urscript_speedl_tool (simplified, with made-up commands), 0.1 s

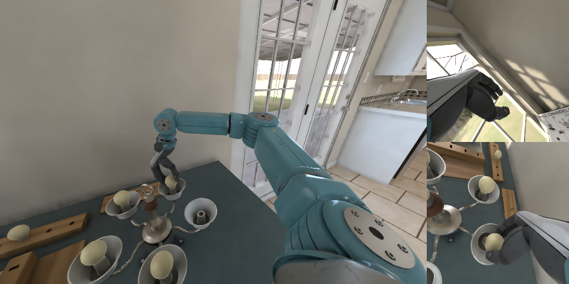R -156 347 414, 41 90 -13, -86 43 28, 35, tips 15 21 124, 21 71 125, 3 70 125. L -622 -158 -229, -47 82 33, 67 57 -47, 30, tips 16 -24 124, 21 -69 125, 4 -69 125. Base. Head -54 25. Camera 541, 0 42 91, 100 0 0

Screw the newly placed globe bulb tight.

right: speedl(in_tool([0.000, 0.000, 0.000, -0.05, 0.94, 1.88]), a=5)
right: rq_move(202)
right: set_thumb([0.000, 0.000, 0.000])
right: set_index([0.000, 0.000, 0.000])
right: set_middle([0.000, 0.000, 0.000])
left: speedl(in_tool([0.000, 0.000, 0.000, 0.00, 0.00, 0.00]), a=5)
left: rq_move(176)
left: set_thumb([0.000, 0.000, 0.000])
left: set_index([0.000, 0.000, 0.000])
left: set_middle([0.000, 0.000, 0.000])
set_base([0.000, 0.000, 0.00])
set_head([0.00, 0.00])
